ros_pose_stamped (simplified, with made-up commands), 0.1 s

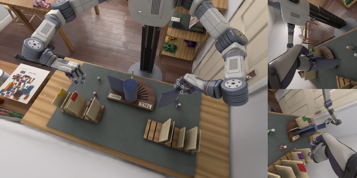R 666 -236 1107, 37 30 -88, -42 90 13, 16, tips 15 31 124, 24 62 125, 6 62 125, -10 40 66, -21 39 60. L 597 250 1129, 23 -49 -84, 86 50 -6, 0, tips 16 -38 124, 25 -52 126, 6 -54 125, -10 -42 56, -22 -42 51. Base. Camera 910 128 1678, -43 -13 -89, -27 96 -1
right_pose: {position: {x: 0.6658, y: -0.2365, z: 1.1067}, orientation: {x: -0.195, y: 0.950, z: 0.111, w: 0.216}}
right_gripper: {position: 0.0160}
right_thumb: {thumb_x: 0.0148, thumb_y: 0.0312, thumb_z: 0.1238}
right_index: {index_x: 0.0239, index_y: 0.0624, index_z: 0.1251}
right_middle: {middle_x: 0.0061, middle_y: 0.0621, middle_z: 0.1249}
right_ring: {ring_x: -0.0097, ring_y: 0.0404, ring_z: 0.0662}
right_little: {little_x: -0.0211, little_y: 0.0387, little_z: 0.0599}
left_pose: {position: {x: 0.5974, y: 0.2502, z: 1.1290}, orientation: {x: 0.471, y: 0.836, z: -0.163, w: 0.229}}
left_gripper: {position: 0.0000}
left_thumb: {thumb_x: 0.0155, thumb_y: -0.0383, thumb_z: 0.1242}
left_index: {index_x: 0.0248, index_y: -0.0525, index_z: 0.1260}
left_middle: {middle_x: 0.0064, middle_y: -0.0536, middle_z: 0.1253}
left_ring: {ring_x: -0.0103, ring_y: -0.0419, ring_z: 0.0561}
left_little: {little_x: -0.0216, little_y: -0.0417, little_z: 0.0514}
base: {forward: 0.0000, left: 0.0000, turn_left: 0.000}

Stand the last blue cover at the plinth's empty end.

right_pose: {position: {x: 0.6806, y: -0.2486, z: 1.1025}, orientation: {x: -0.116, y: 0.966, z: 0.087, w: 0.213}}
right_middle: {middle_x: 0.0061, middle_y: 0.0622, middle_z: 0.1249}
right_ring: {ring_x: -0.0098, ring_y: 0.0405, ring_z: 0.0663}
right_little: {little_x: -0.0208, little_y: 0.0386, little_z: 0.0599}
left_pose: {position: {x: 0.5918, y: 0.2199, z: 1.1210}, orientation: {x: 0.542, y: 0.791, z: -0.182, w: 0.218}}
left_thumb: {thumb_x: 0.0172, thumb_y: -0.0560, thumb_z: 0.1169}
left_index: {index_x: 0.0217, index_y: -0.0423, index_z: 0.1220}
left_middle: {middle_x: 0.0059, middle_y: -0.0458, middle_z: 0.1217}
left_ring: {ring_x: -0.0104, ring_y: -0.0418, ring_z: 0.0559}
left_little: {little_x: -0.0212, little_y: -0.0417, little_z: 0.0512}
base: {forward: 0.0000, left: -0.0001, turn_left: 0.000}
